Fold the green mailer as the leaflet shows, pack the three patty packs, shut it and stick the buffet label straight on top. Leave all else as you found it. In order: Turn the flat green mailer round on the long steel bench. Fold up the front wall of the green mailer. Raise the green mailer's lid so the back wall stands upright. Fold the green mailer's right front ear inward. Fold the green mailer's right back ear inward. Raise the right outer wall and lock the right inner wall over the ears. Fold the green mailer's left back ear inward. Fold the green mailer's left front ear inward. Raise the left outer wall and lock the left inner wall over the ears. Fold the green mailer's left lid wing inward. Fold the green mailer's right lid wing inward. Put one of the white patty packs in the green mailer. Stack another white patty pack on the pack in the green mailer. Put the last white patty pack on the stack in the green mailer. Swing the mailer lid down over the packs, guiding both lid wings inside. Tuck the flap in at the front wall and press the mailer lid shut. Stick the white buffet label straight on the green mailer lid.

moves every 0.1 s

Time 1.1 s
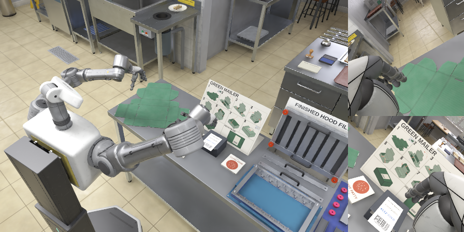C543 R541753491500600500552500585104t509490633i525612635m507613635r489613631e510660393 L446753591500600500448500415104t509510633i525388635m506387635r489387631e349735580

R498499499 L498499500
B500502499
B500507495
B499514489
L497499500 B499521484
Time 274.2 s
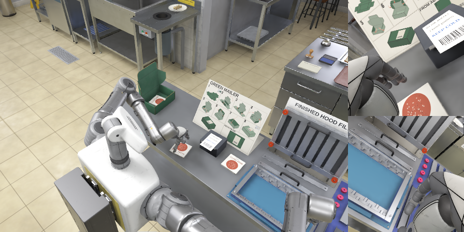C543 R628760373485598485570521569011t516531622i518570624m507547580r489543571e562683298 L513800510500600502448502414104t508514631i524388635m507383634r489384629e433727543

L499524501
L499520501e504513497
L499517499e504509498
L499513499
L498508500
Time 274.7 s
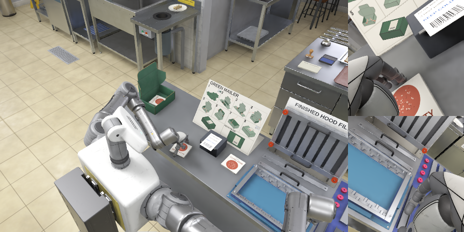C543 R628760373485598485570521569011t516531622i518570624m507547580r489543571e562683298 L513811510499600502448501414104t508514631i524388635m507383634r489384629e434734542

hold
hold
Lt500498501i501501500m500502501r500501501
Lt501495502i501504500m500506501r500504502
Lm500506501r500505502
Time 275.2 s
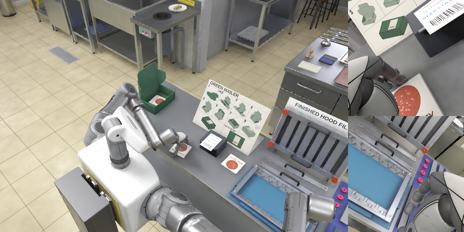C543 R628760373485598485570521569011t516531622i518570624m507547580r489543571e562683298 L513812510500600502448501414104t509512632i525393636m507386634r489385630e434734542

Lt501496502i500495499r500505501
Lt500501500m500503501r500505500
Lm500506500r500505500
Lm500506500r500505500
Lm500505500r500505500
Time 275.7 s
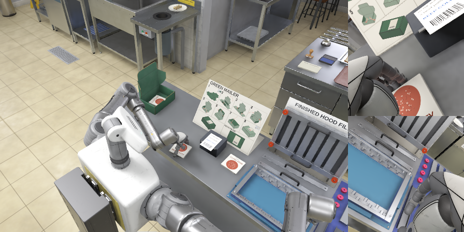C543 R628760373485598485570521569011t516531622i518570624m507547580r489543571e562683298 L513812510500600502448501414103t509512632i525390636m507394635r489393631e434734542

Lm500506500r500505500
Lr499505500
Lt500497501i500496498m500498500r499499500
Lt501488503i500499499m500498500
Lt501482504i500503500m500500501r500497500
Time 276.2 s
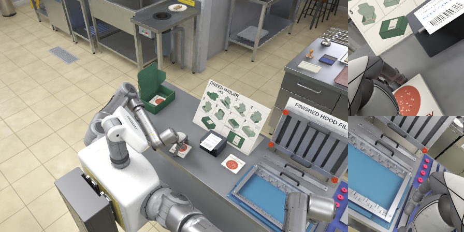C543 R628760373485598485570521569011t516531622i518570624m507547580r489543571e562683298 L513812510500600502448501414099t509509633i524392636m506395635r488395631e434734542

Lt500481504i500504501m500504501r500502500
Lt499485503m500507500r500505501
Lt499485503i500504501m500509500
Lt499484503
Lt499484503
Lt499483503m500507500
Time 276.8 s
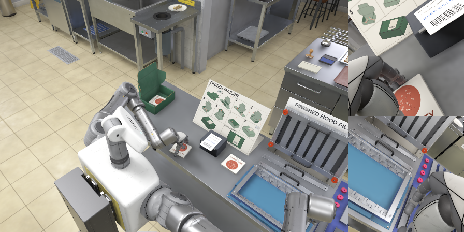C543 R628760373485598485570521569011t516531622i518570624m507547580r489543571e562683298 L513811510499600502448501414097t509508634i525394637m506396635r488396632e434734542

Lt499483503
Lt499483503
Lt499484503
Lt499484503
Lt499484503
Lt499483503
L499499500t499484503
L499495500t499484503
L499490500t498484503
L499485500t498484503
L498483500t498484503
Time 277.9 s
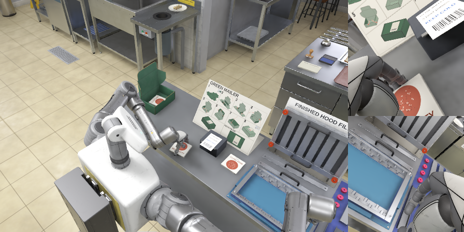C543 R628760373485598485570521569011t516531622i518570624m507547580r489543571e562683298 L513808510500600502448501414097t509508634i524394637m506396635r488396632e434732542

L498478499t498484503
L499474500t498484503e500482502
L499472501t498484503e502479501
L498473504t498484503
L494477512t498484503r501503500
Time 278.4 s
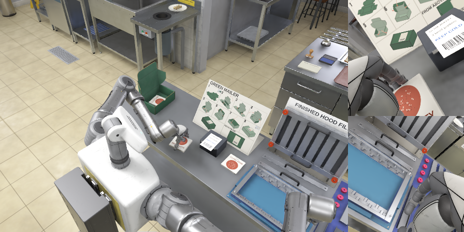C543 R628760373485598485570521569011t516531622i518570624m507547580r489543571e562683298 L512796511500600502448502414096t509508634i525394637m506396635r488396632e433723543

L491482522t498484503
L487488533t498484503
L485492541t498484502r500504500e464484501
L483494545t498484502e463484499
L483494545t498484502e465484498
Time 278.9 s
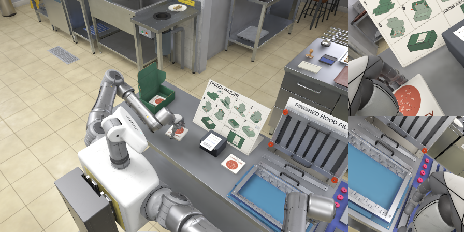C543 R628760373485598485570521569011t516531622i518570624m507547580r489543571e562683298 L506790528499600502448501414096t509508634i525394637m507396635r489396631e416715544

L483494544t497484502r500505501
L483494545t497484503
L483495545t497484503
L484495545t497484503r500503500
L485496545t497484502i500502500
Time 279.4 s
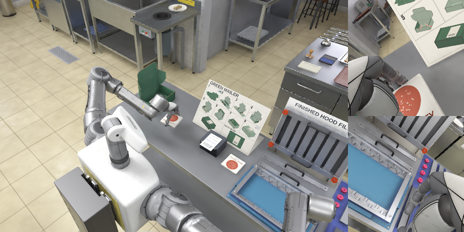C543 R628760373485598485570521569011t516531622i518570624m507547580r489543571e562683298 L498788551499600501448501415096t509508634i525394637m507396635r489396632e400709542

L487497545t497484502e488493496
L488498546t497484502r500504501e491492497
L488498545t497483502
L488498546t497483503i500501500
L488499546t497483503r500503500
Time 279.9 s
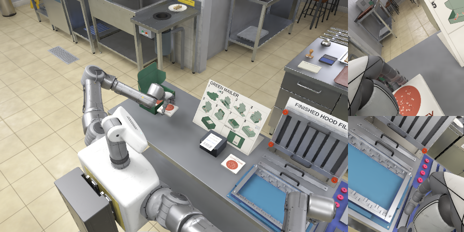C543 R628760373485598485570521569011t516531622i518570624m507547580r489543571e562683298 L493787573499600501448501414096t509508633i525395637m507397636r489396632e395706540

L488499546t497483503
L488499545t497483502
L489499545t497483502
L489499545t497483502e511500503
L487500543t497483502
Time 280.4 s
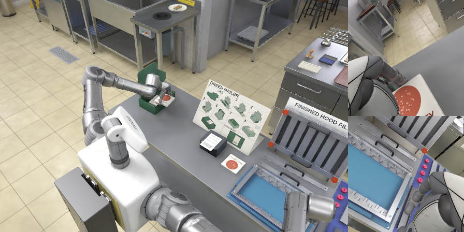C543 R628760373485598485570521569011t516531622i518570624m507547580r489543571e562683298 L487787597500600501448501414096t509508633i525395637m507397636r489396631e396707541

L485500540t497484503
L482502534t497484503
L480503528t497483503
L478504525t497483502
L479503522501500500500t497483502
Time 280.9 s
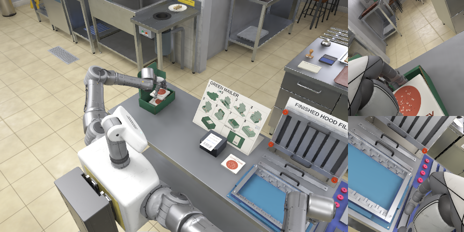C543 R628760373485598485570521569011t516531622i518570624m507547580r489543571e562683298 L477789617500600501448501414096t509508634i525395637m507397636r489396631e398708541

L486502513t497483502
L494500504t497484502r500504500
Lt497484502
Lt496484503
Lt496483503
